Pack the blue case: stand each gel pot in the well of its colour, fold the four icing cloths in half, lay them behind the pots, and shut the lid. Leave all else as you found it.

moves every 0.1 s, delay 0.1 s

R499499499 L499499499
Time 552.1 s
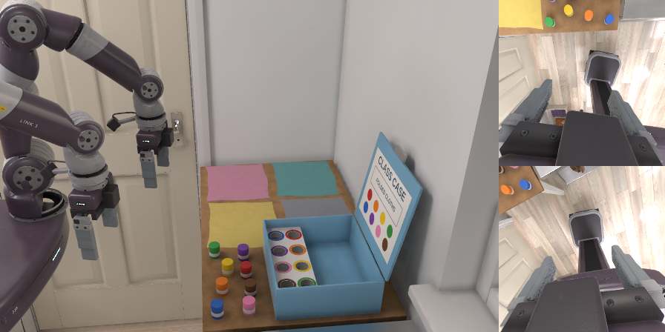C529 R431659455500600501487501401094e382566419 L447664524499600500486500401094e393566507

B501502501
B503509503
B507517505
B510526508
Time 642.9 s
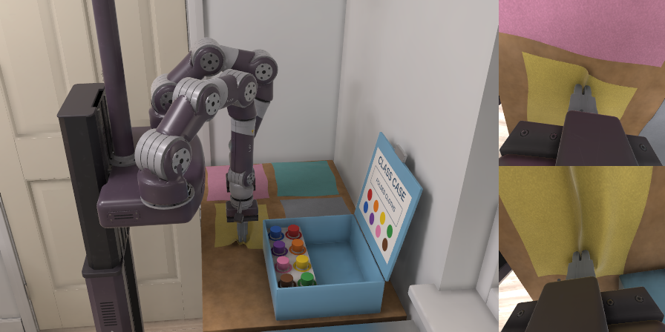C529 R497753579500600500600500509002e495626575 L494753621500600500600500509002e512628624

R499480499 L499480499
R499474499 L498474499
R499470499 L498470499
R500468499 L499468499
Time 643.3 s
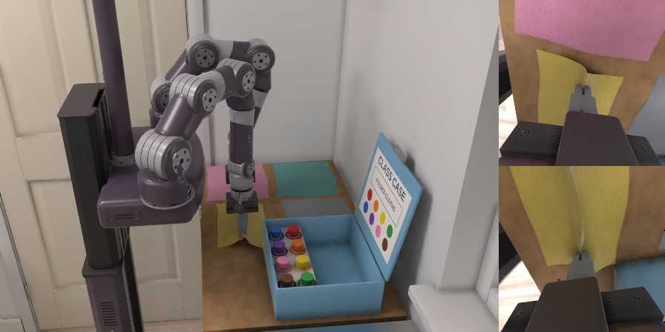C529 R497744579500600500600500509002e494619573 L494744621500600500600500510002e509620623

R501467499 L499467499
R502467499 L500466499
R502466499 L500466499
R502466499 L501465499
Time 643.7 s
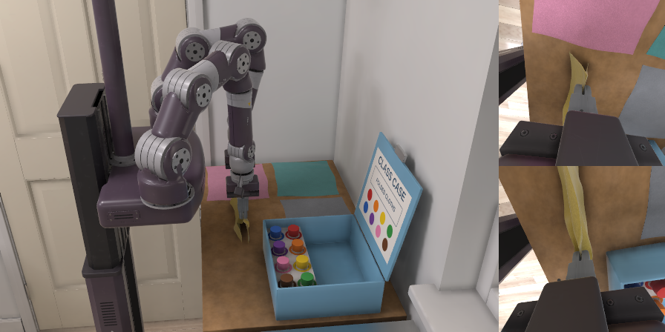C529 R498730579500600500600500509002e491605568 L495730621501600500600499510002e503605622

R503466499 L502465499
R503466499 L501466499
R503466499 L501466499
R503466499 L502466499
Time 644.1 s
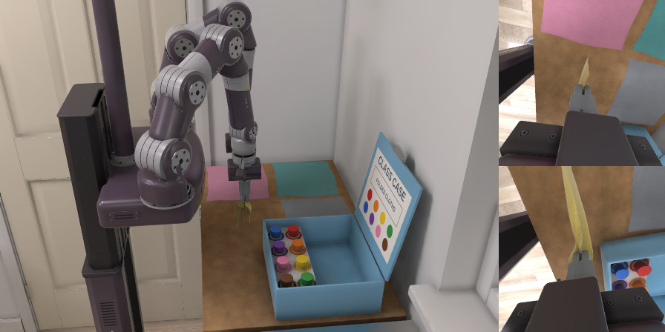C529 R499715579500600501600500509002e487593561 L495715621500600500600500510002e493589620

R503467500 L502467499e465474493
R503471499499500500500 L501471499e467479493
R502476499 L501475499e474483494
R501482499 L501481500e483488497
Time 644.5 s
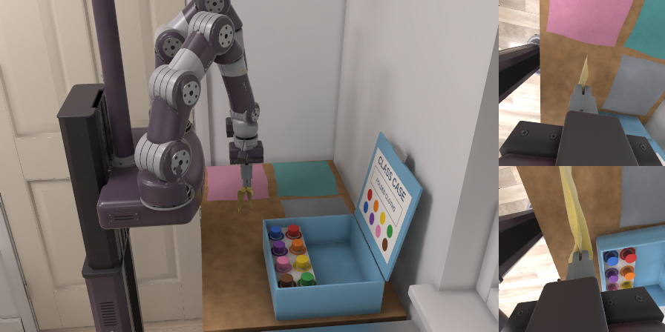C529 R501702579500600500600500509002e482584553 L497702621500600500600500510002e478578617

R501488500 L501488500e489494498
R501494500
L500498499
hold
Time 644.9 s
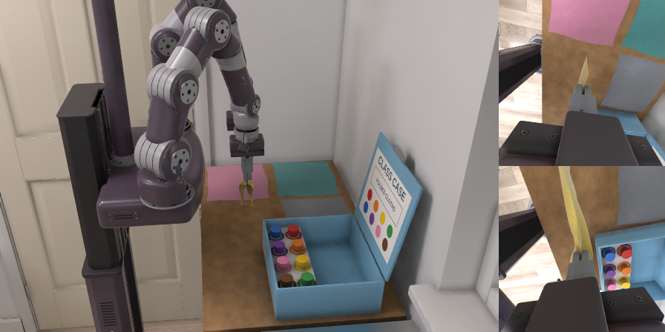C529 R501698579500600500600500509002e480580550 L497698621500600500600500510002e473575616

hold
hold
hold
hold
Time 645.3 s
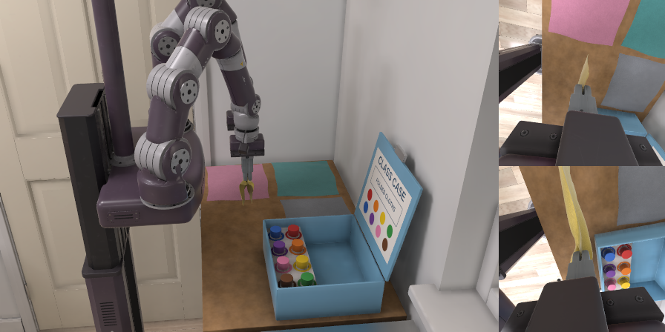C529 R501698579500600500600500509002e480580550 L497698621500600500600500510002e473575616

hold
hold
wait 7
R503499497500500499500 L503499497
R507499494 L507499494500500499500
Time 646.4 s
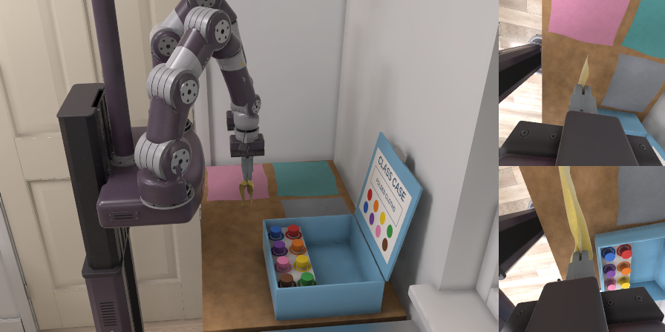C529 R501698579500600500600500509002e480580550 L497698621500600500600500510002e473575616

R513499490500500499500 L513499490500500498500
R518499486500500498500 L518499487500500498500
R524499483500500497500 L524498483500500497500
R528499480500500496500 L529498480500500497500
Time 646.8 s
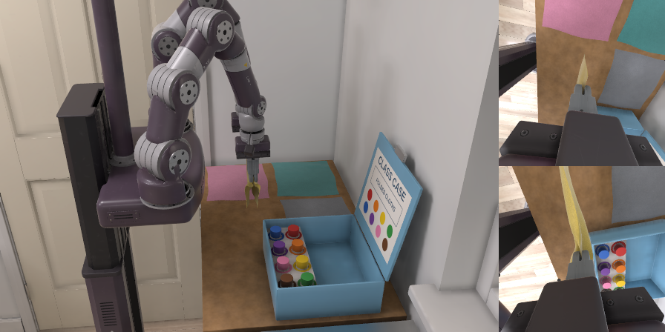C529 R507698576501600500600499509002e482580548 L503698617502600501600498509002e475575614

R532498477500500496500 L533498477500500496500
R535498475500500496500 L535498475500500496500
R536498475500500495500 L536498474500500496500
R536498474500500495500 L536498474499500495500
